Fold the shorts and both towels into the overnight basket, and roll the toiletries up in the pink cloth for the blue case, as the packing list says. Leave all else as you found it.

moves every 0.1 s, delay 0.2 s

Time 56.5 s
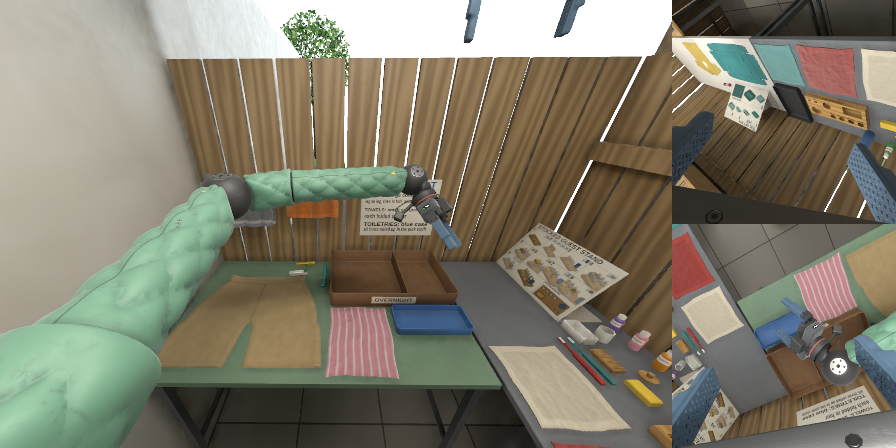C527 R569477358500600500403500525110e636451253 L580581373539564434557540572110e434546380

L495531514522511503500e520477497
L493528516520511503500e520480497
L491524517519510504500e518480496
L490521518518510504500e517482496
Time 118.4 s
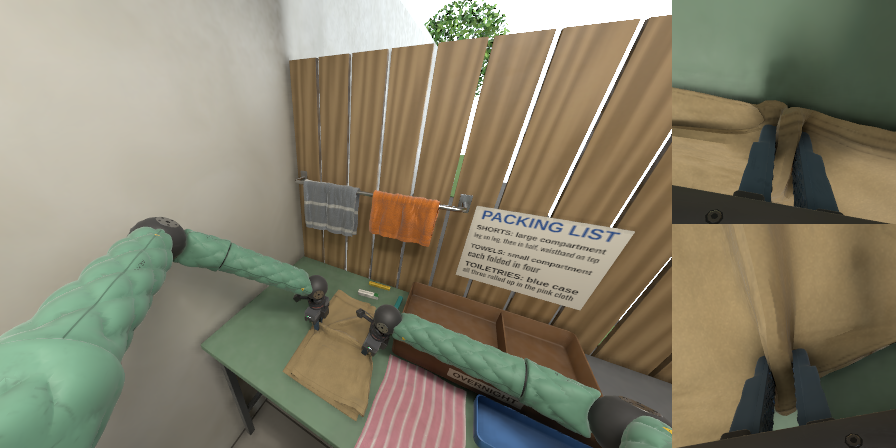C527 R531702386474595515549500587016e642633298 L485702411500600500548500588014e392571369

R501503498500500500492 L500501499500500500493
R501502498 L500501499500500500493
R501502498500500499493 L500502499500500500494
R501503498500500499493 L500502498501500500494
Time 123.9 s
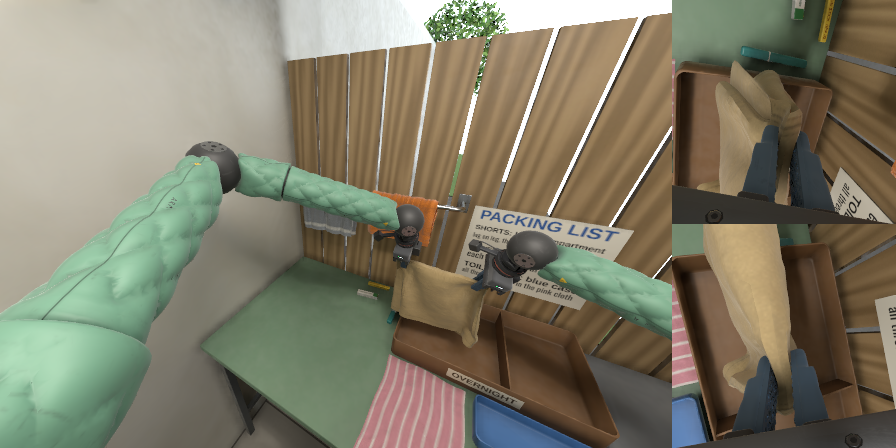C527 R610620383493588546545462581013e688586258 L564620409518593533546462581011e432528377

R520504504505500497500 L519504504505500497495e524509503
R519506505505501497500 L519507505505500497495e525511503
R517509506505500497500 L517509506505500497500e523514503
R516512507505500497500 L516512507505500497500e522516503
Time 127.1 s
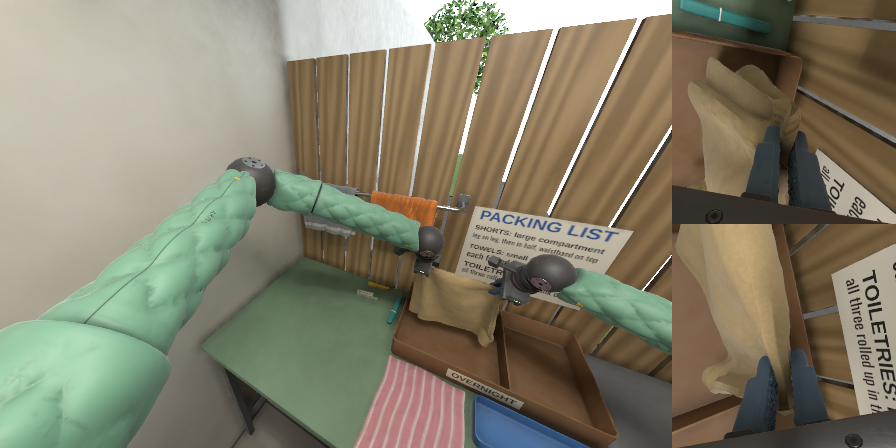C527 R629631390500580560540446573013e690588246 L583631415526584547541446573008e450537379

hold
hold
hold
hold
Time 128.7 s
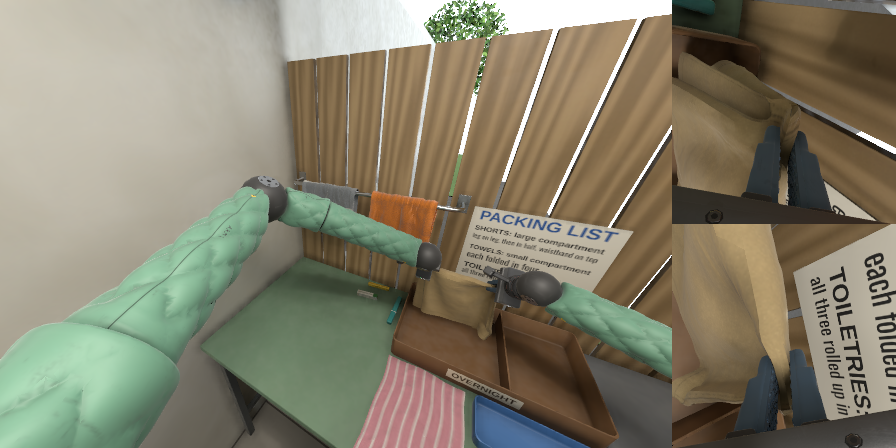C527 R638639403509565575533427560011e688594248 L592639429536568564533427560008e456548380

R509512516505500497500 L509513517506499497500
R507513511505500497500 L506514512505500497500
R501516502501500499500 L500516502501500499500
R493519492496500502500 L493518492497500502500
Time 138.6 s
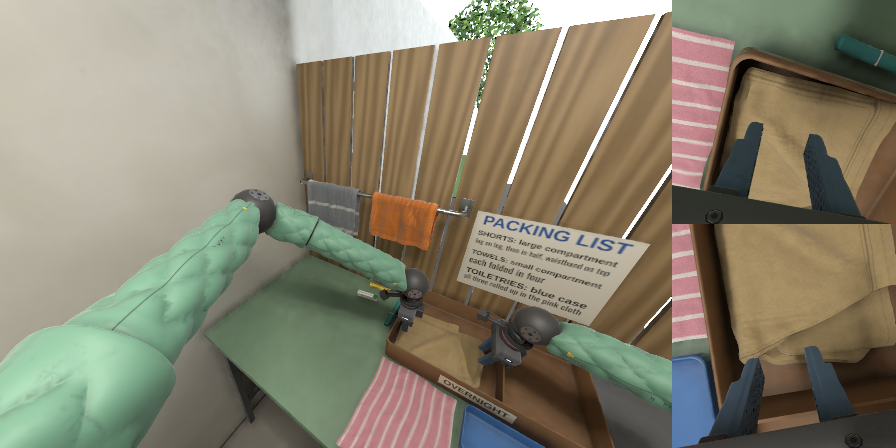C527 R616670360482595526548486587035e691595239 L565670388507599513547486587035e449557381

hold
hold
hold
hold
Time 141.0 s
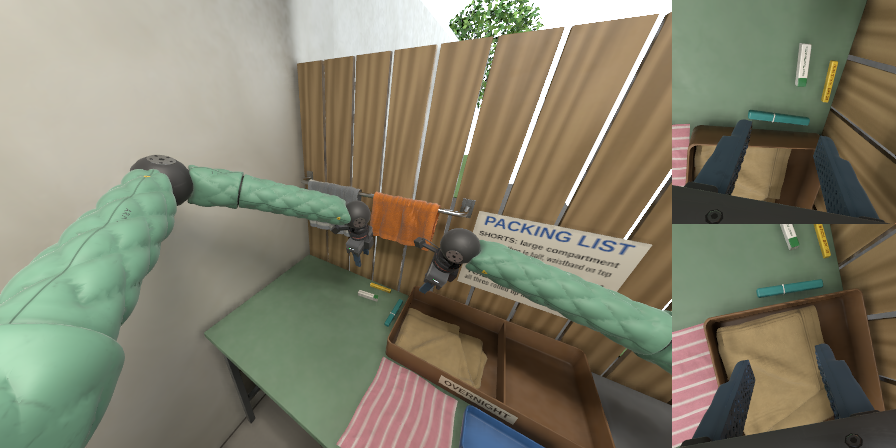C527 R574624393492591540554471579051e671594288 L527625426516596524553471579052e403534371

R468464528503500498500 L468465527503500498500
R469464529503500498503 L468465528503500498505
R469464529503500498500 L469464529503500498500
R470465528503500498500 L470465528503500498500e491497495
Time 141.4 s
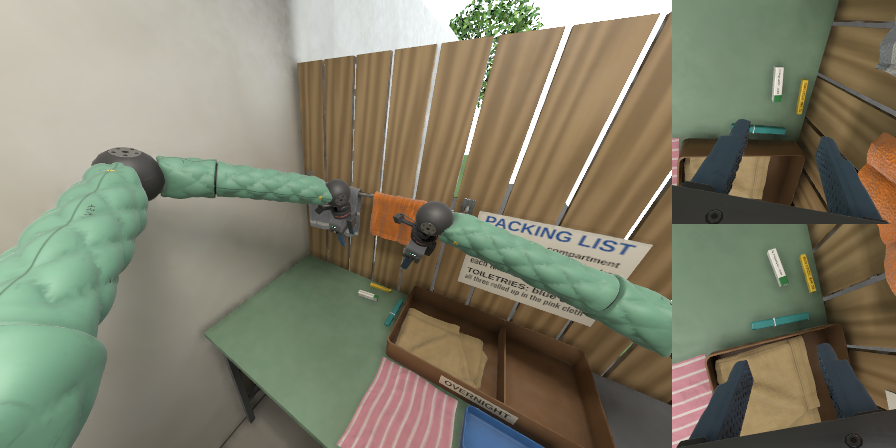C527 R561610406494590543553466578054e660588305 L513610438520594528553466578055e391530366

R471466529504500498500 L470466528503500499500
R472467529 L472466527503500499500
R473468529503500499500 L472467528503499498500
R473468529504500498503 L473469528503500498503
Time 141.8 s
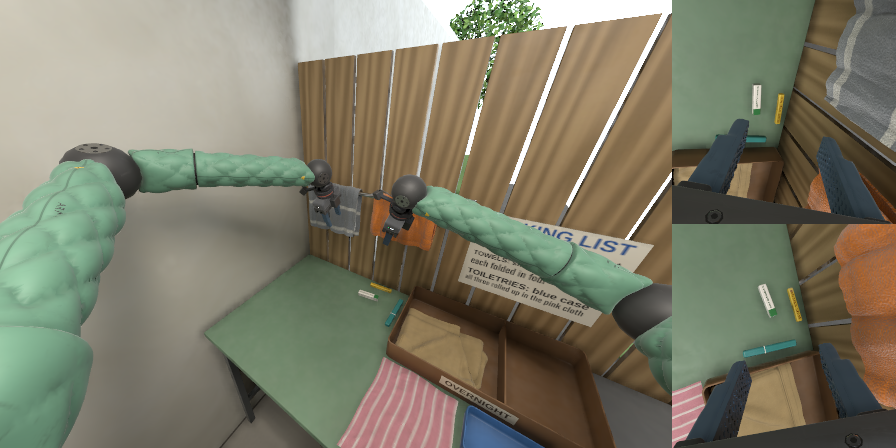C528 R547595419497588547551461576057e647580320 L500595451522592532552461576057e384527361

R474470528504500498500 L474471527503500499500
R473470529503500499500 L474470529503500499500e506499503
R473471529502500499500 L474470529503500499500
R474470530503500499500 L475469529503500499500
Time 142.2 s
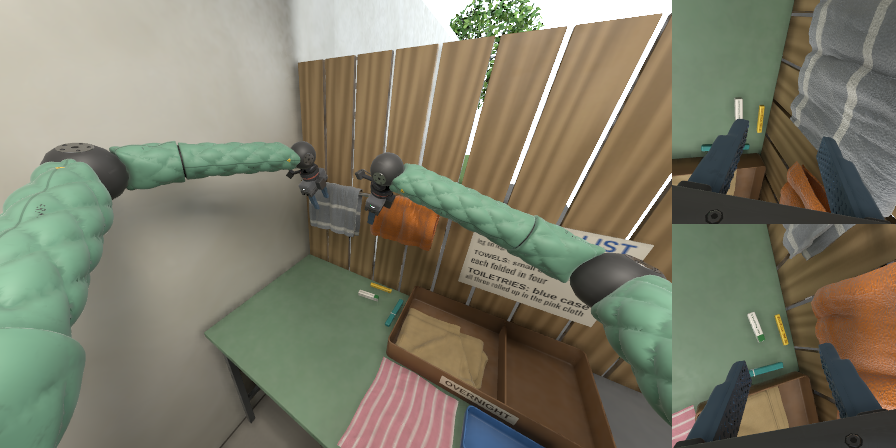C528 R535582432499586550550457575060e633570331 L488583464525590535550457575060e380527358

R475470531503500499500 L476470530502500499500
R477472531503500499500 L478472531502500498500
R480477530503500499500 L482477529503499499500
R485482528502500498500 L485482527503499499500
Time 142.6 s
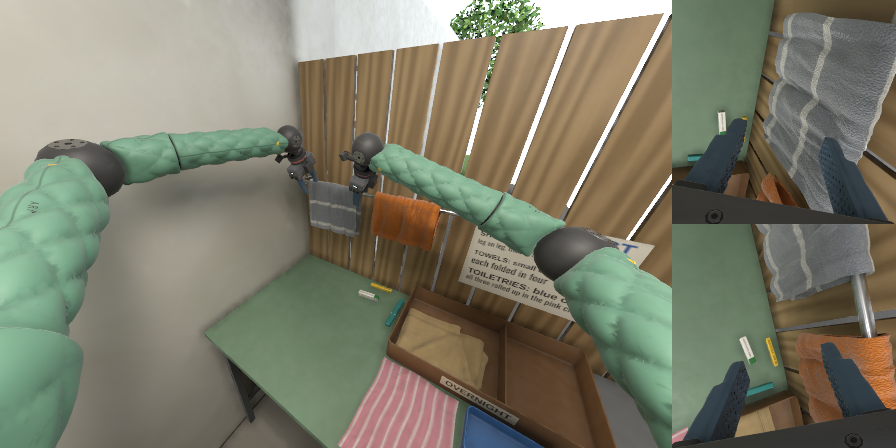C528 R524570445501585553550454573060e617561339 L477571477526589538550454573060e380525358

R490487526502500499500 L490486526
R494493525502500499500 L494492525
R500498525 L500498524501500500500e534507518
R504500526 L504501526
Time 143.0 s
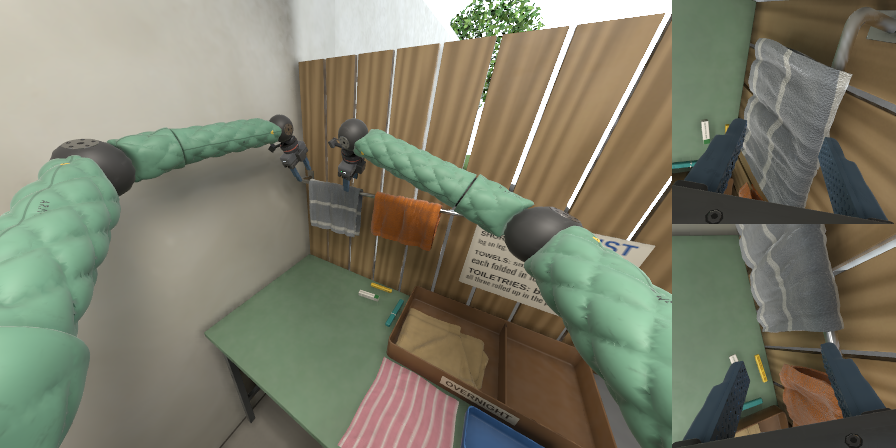C528 R517563458503584555549451572060e604554344 L470563490528587541548451572060e385525360

R507503526 L508502526
R509505524 L509504524
R506503513 L506502513
L502499503
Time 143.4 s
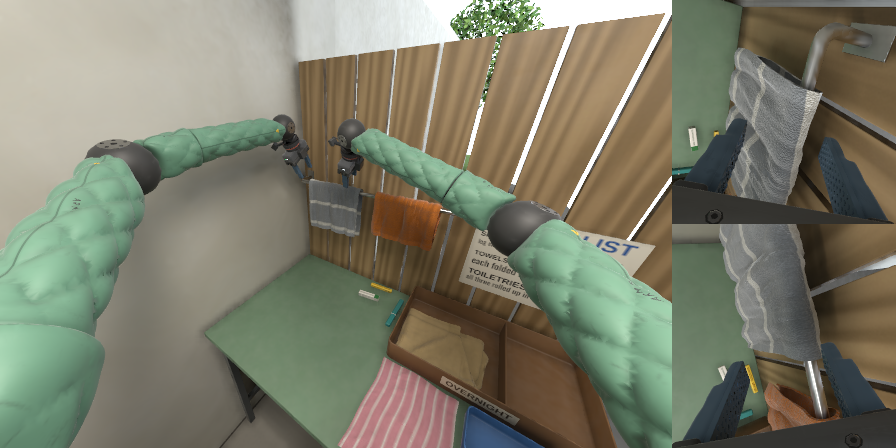C528 R517564470503583555548450572060e596552346 L470564502528587541548450572060e396526365

hold
hold
hold
hold
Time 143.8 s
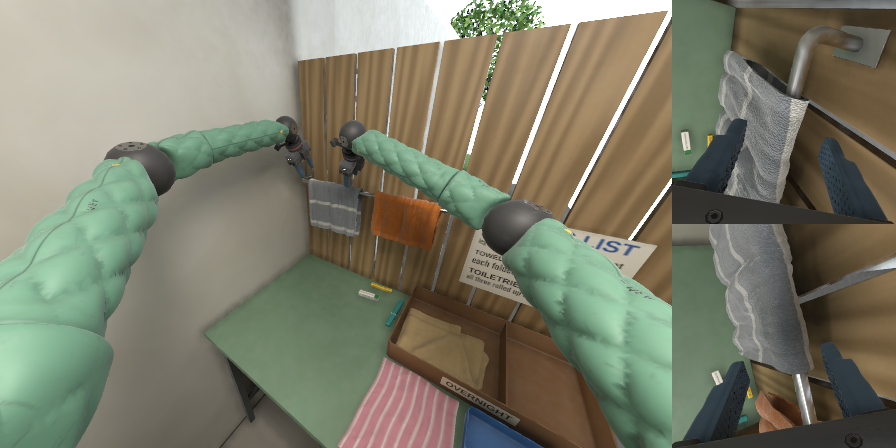C528 R518565474503583556548450572060e594551345 L471565505528587541548450572060e399527366

R503500500
R504500499
R504499498
hold
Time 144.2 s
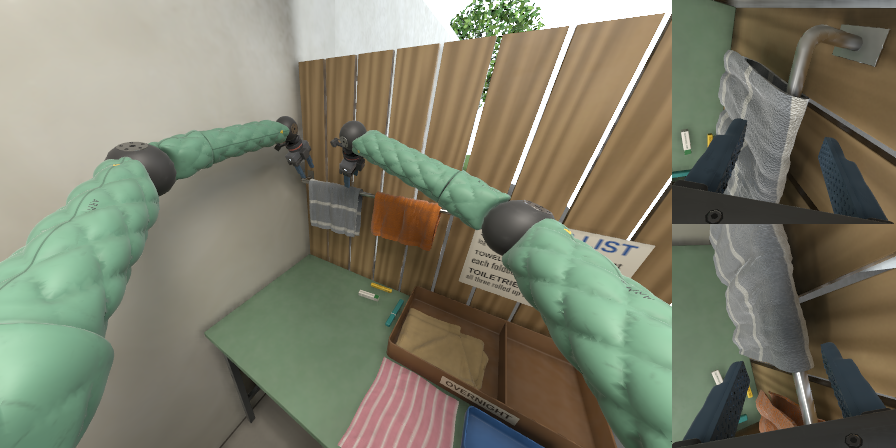C528 R519565474503583556548450572060e594552346 L472565506528587541548450572060e400528367

hold
hold
R502502501499500501500 L503502500
R505506505498500501500 L506507503
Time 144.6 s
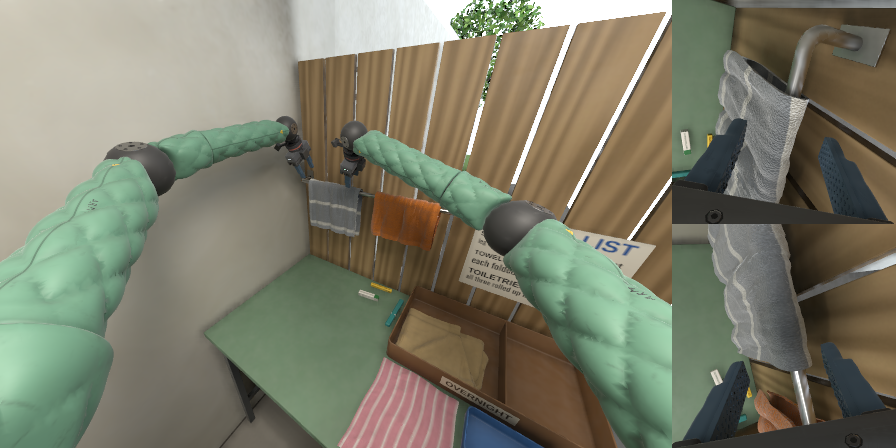C528 R519565474503583556548450572060e595552346 L471565506528587541548450572060e399528367

R506510507497500501500 L509511506
R507511508497501501500 L509512507
R506512508497501502500 L509513506
R506513507496500502500 L508512506501500500500
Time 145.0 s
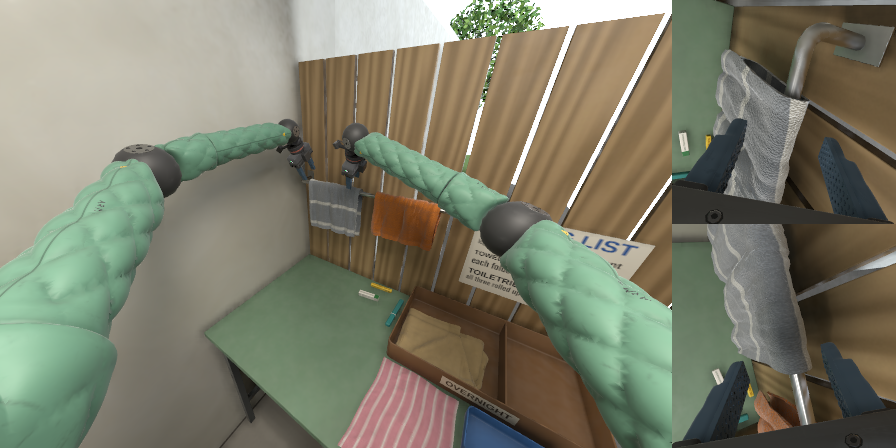C528 R521568476502585553549452573060e593553347 L473568508528587541548450572060e403529369

R506514506496500502500 L507513506
R507515506 L507514506
R507516506499500501500 L508514505
R506516505 L507514505
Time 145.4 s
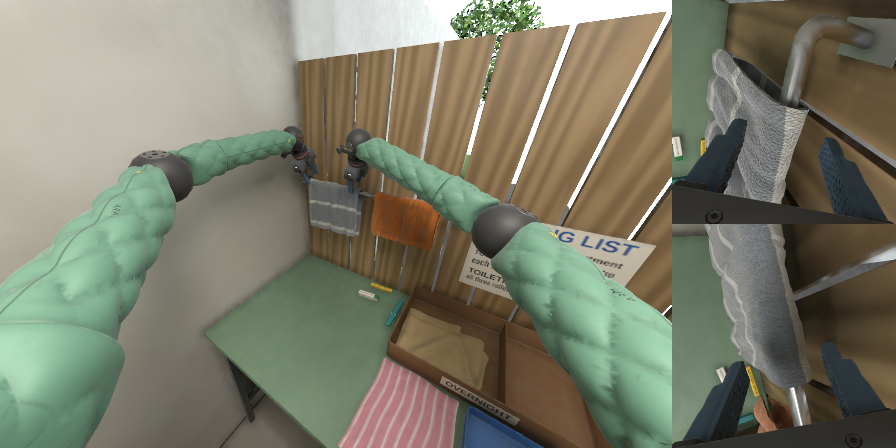C528 R523575480500588548551458575060e589555347 L476575511528587541548450572060e407533371

R505516504 L505513505
R504514503 L505511504
R503511502 L505508503
R503510501 L504507501
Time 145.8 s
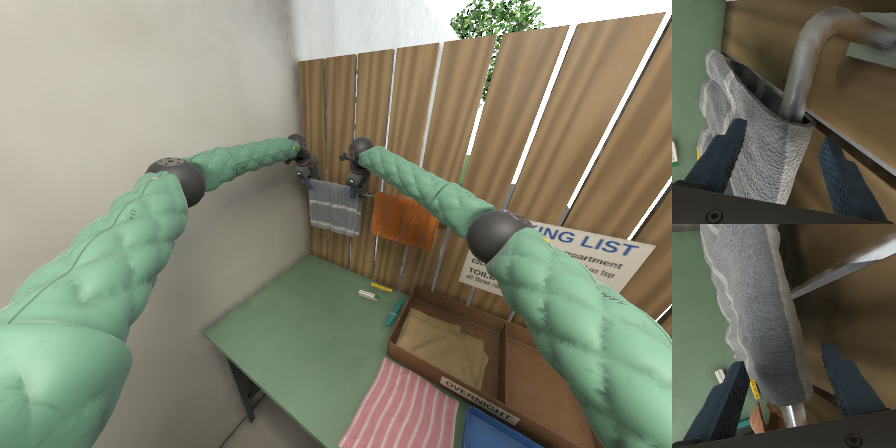C528 R525583483500588547551460576060e588558347 L479582515528587541548450572060e412537373

L501503499
hold
R501498498
L501496498
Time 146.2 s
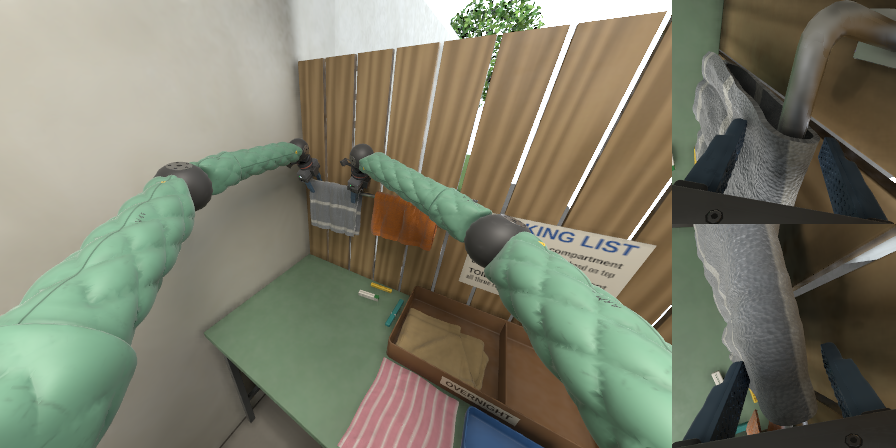C528 R526587485500588547551459576060e587560347 L480586516528587541548450572060e414539374

hold
hold
R500499497500501500497 L501498496500500500497
R499499495 L500499495500500500496
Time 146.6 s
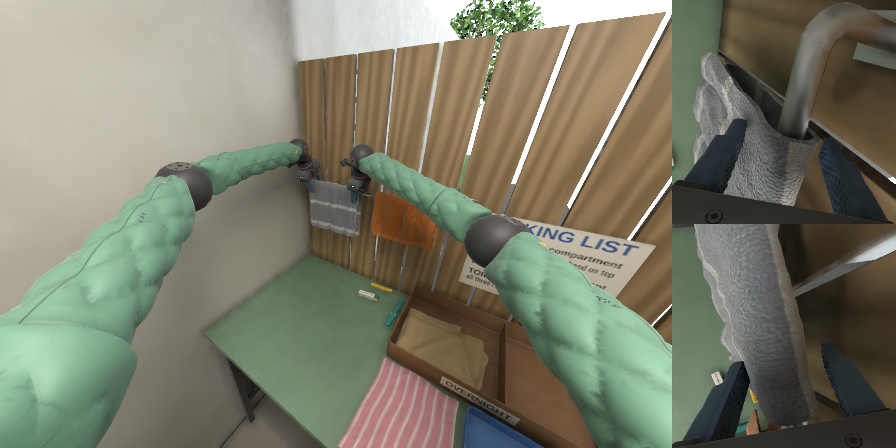C528 R526587485500588547551459576060e588560347 L480586517528586542548450572060e415539374

R498499494500500499496 L499499495
R499499495 L499498495500500501497
R500499496500500500497
L501497497500500500497
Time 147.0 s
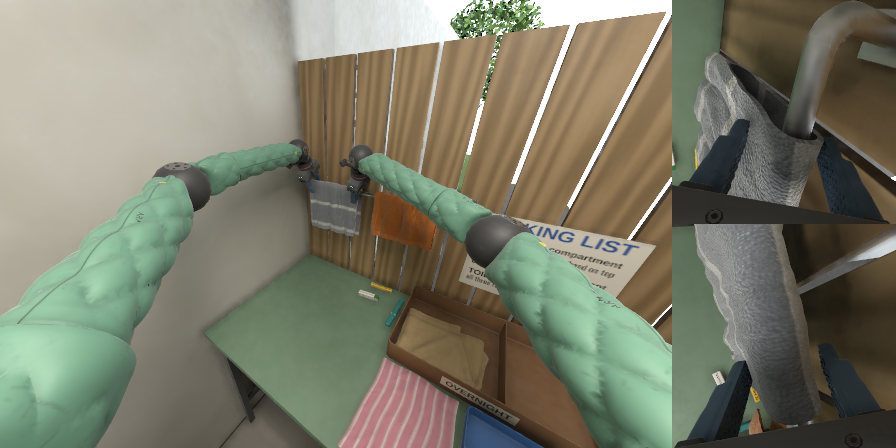C528 R526588484501588547551459575056e588560347 L480587516528587541548450572056e413539373

R501498498500500500497 L501498498
L501498498500500500497
R500497498500500500497
L500497497501500500497
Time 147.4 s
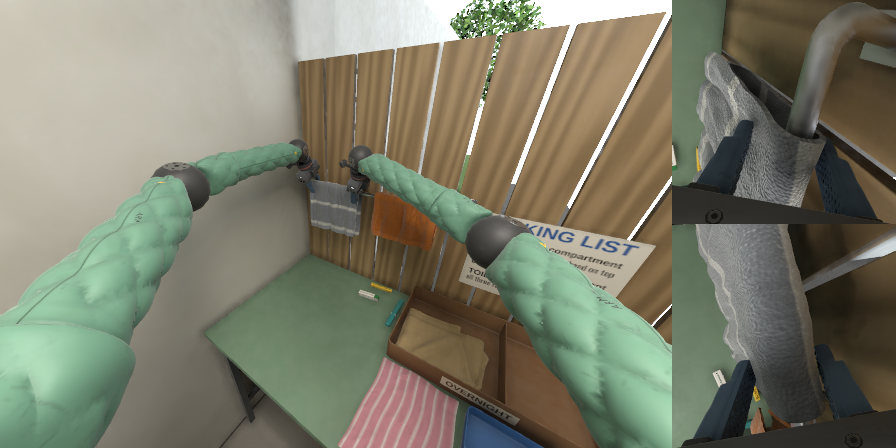C528 R526588484501588547551459575050e588561347 L479587515528587541548450572050e413539374

R501498497500500500497
R501498497 L500497498500500501497
R501498498500500500497 L502497498
L502497497500500500497
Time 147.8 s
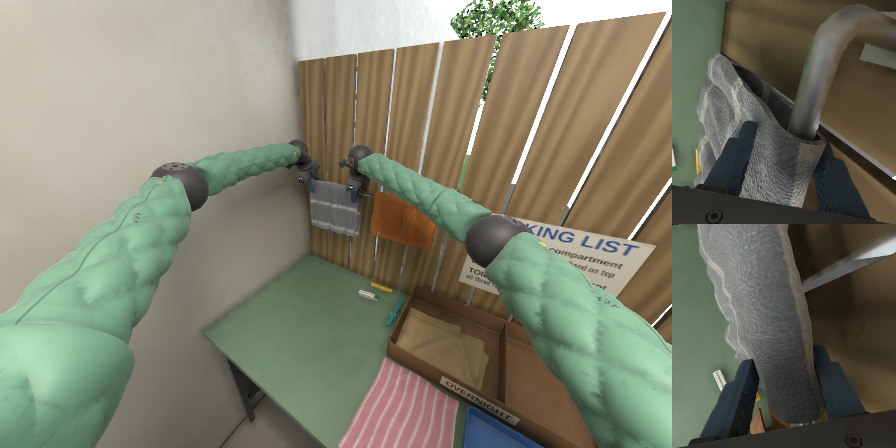C528 R526588484501588547551459575044e588560347 L479587515528586542548450572044e412539373

R501498498500500500497
L500497498500500500497
R500498497500500500497
L501498497500500500497
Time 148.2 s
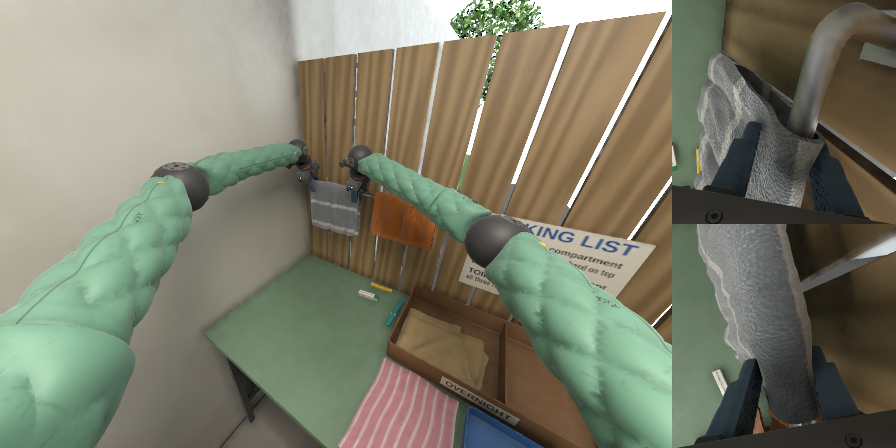C528 R526588484501588547551459576038e587560347 L479587515528587541549450572038e413539373

R500498497500500501497
L500498497500499500497
hold
hold
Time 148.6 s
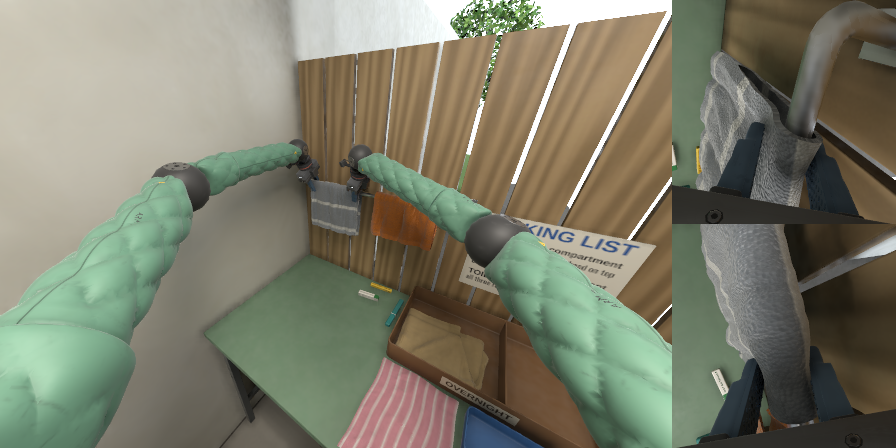C528 R526588484501588547551459576034e587560347 L479587515528587541549450572033e413539373

hold
hold
hold
hold
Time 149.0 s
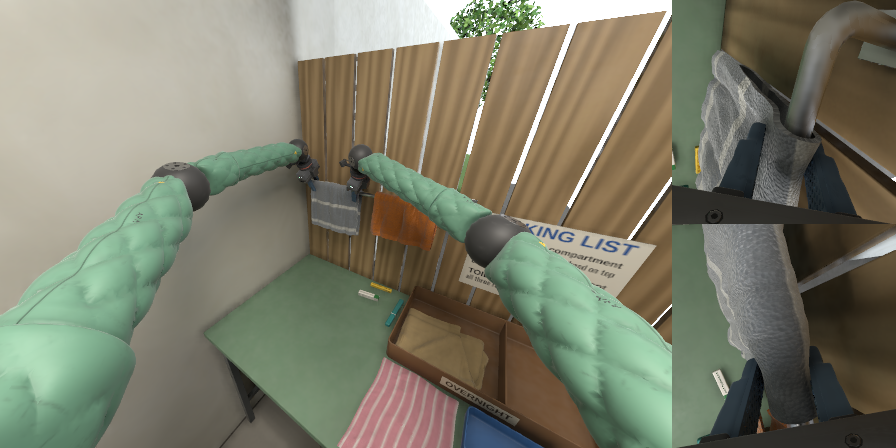C528 R526588484501588547552459576034e587560347 L479587515528587541548450572031e413539373

hold
R498497495500500500497 L498497495
R497495493500500500508 L497496494
R496494492 L497496493501500501500
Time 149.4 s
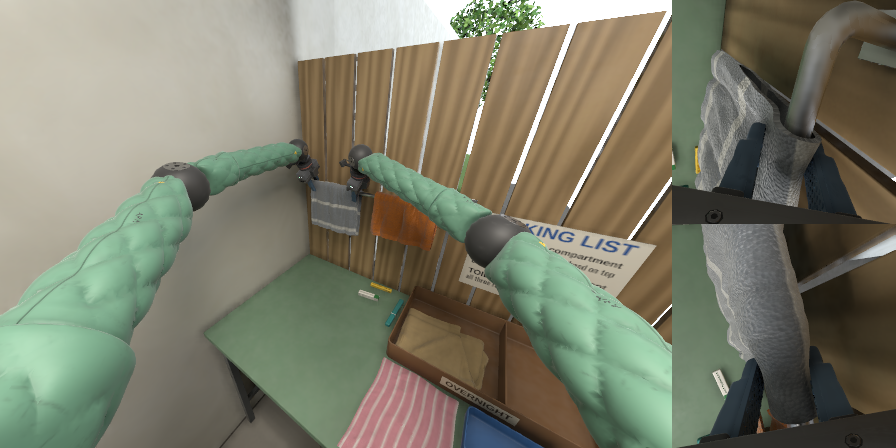C528 R526588484501588547552459575034e587560347 L479587515528587541548450572031e413539373

R495493492 L497495492
R495492492 L496494492
R495491492 L496494493
R496493493500499500500 L496495494
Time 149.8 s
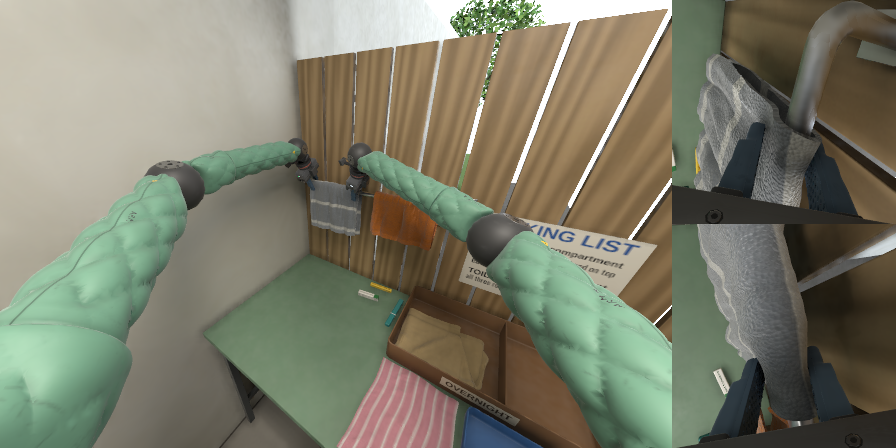C528 R525586482501588547552459575034e588559346 L478585514528586542548450572032e410538371

R497494495 L497496495
R497495496 L498496496
R498495497 L499496497
R499495498 L499496499
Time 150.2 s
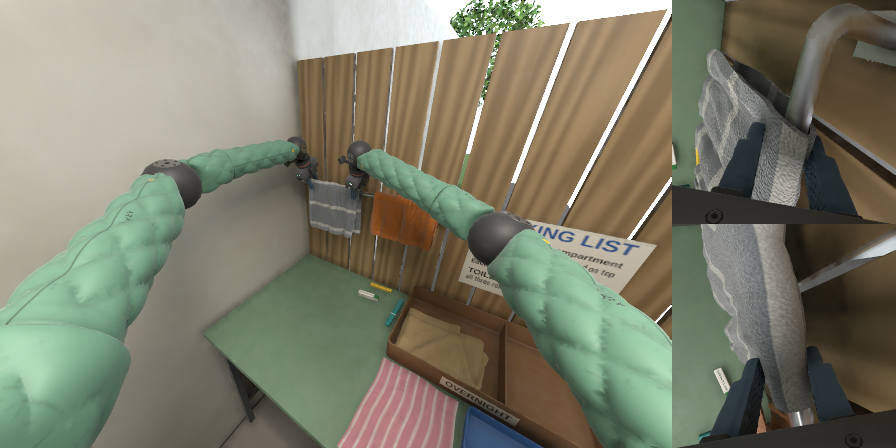C528 R524584482501588547551459575034e588558346 L478584513528586542548449571031e409537371

R500495499 L500497500
L501498499500501501497
R500498498500500500508 L502498498500501501496
hold
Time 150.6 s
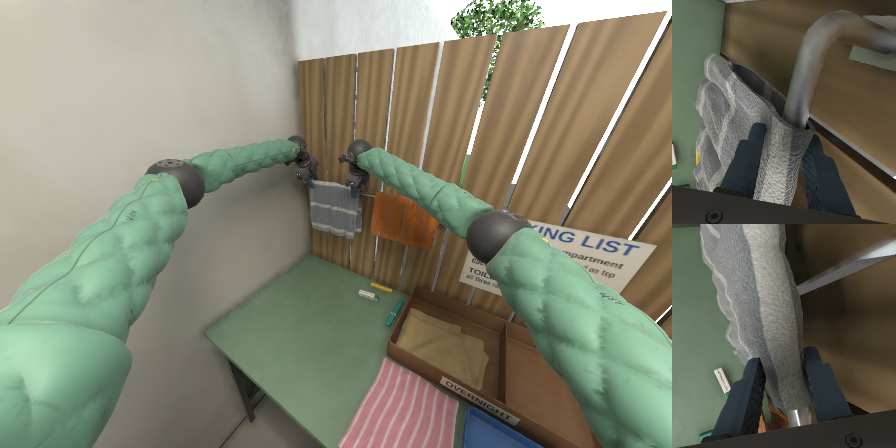C528 R525583483501588547551459576032e588558347 L478583515528586542548450571030e411537373

L501499497500500500497
R501498498500499501508
hold
R500499497500500500508
